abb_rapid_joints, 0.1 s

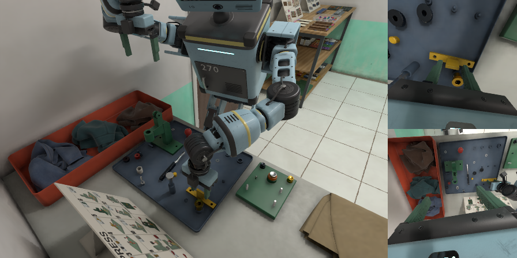R joints 142 24 -77 81 -68 116 -115, 483 -123 442, 0 0 -100, 0 100 0, 110. L joints 110 20 -98 59 90 -78 31, 635 167 53, 1 0 -100, 15 99 0, 46. Torso joints 412. Base. Camera 1013 389 701, -65 -40 -64, -49 87 -5
T_ROB_R: MoveAbsJ [141.7,23.6,-76.7,81.2,-68.3,115.6,-114.5], vmax, fine, tool0;
T_ROB_R: g_MoveTo 110.0;
T_ROB_L: MoveAbsJ [109.8,19.5,-98.4,58.6,90.2,-77.7,30.7], vmax, fine, tool0;
T_ROB_L: g_MoveTo 46.4;
Set_torso [412.3];
Set_base [0.0,0.0,0.0];

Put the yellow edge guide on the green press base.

T_ROB_L: MoveAbsJ [109.0,19.4,-98.4,58.1,89.8,-77.1,30.5], vmax, fine, tool0;
